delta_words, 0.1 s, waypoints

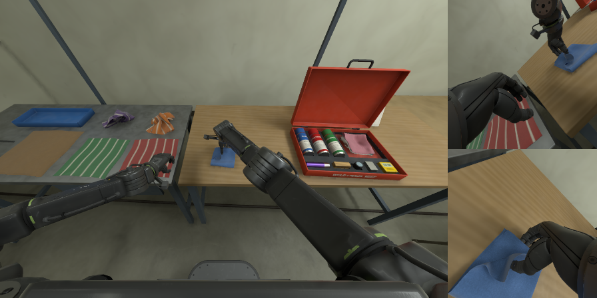R -5 607 523, -3 98 -21, 13 21 97, 35, tips 13 15 104, 18 63 105, 4 63 105, -10 62 102, -23 64 92. L -226 528 363, 6 94 33, -17 34 -93, 24, tips 13 -21 105, 17 -58 105, 4 -58 105, -10 -58 102, -23 -60 92. Base. Head 0 49. Camera 635, 0 75 66, 100 0 0

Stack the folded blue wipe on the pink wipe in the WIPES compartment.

R right 0 open 1t500500500i500500500m500501500r500502500l501501500 L right 0 open 1t500500500i500500500m500500500r500500500l500500500 B500500500 E501500
